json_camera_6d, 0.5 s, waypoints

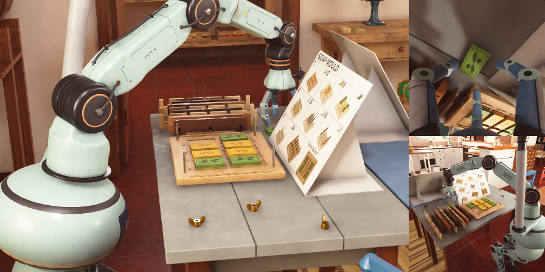R 226 -60 1974, 2 95 32, 15 31 -94, 78, tips 0 -47 147, 41 23 147, -40 23 146. Base. Camera 622, -3 -95 -31
{"arm": {"position": [0.226, -0.060, 1.974], "rotation": [0.988, -0.067, 0.137, 0.151, 0.313, -0.938], "gripper": 0.078, "thumb": [0.000, -0.047, 0.147], "index": [0.041, 0.023, 0.147], "middle": [-0.040, 0.023, 0.146]}, "base": [0.000, 0.000, 0.000]}

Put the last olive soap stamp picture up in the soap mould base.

{"arm": {"position": [0.230, -0.024, 1.985], "rotation": [0.988, -0.071, 0.139, 0.154, 0.314, -0.937], "gripper": 0.078, "thumb": [0.000, -0.046, 0.146], "index": [0.040, 0.023, 0.147], "middle": [-0.040, 0.024, 0.146]}, "base": [0.000, 0.000, 0.000]}
